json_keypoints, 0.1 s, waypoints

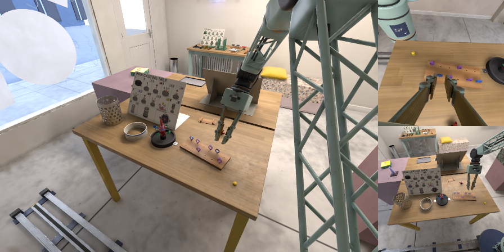R 717 58 99, -39 31 -87, 60 80 2, 27. Base. Camera 67 211 651, 80 1 -59, 2 -100 0
{"arm": {"points": [763.8, 20.7, 202.7, 703.1, 39.3, 98.2, 731.3, 77.0, 99.1]}, "base": [0.0, 0.0, 0.000]}

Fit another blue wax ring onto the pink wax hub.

{"arm": {"points": [759.7, 21.8, 189.7, 698.0, 39.2, 85.6, 726.3, 76.9, 85.8]}, "base": [0.2, 0.1, 0.000]}
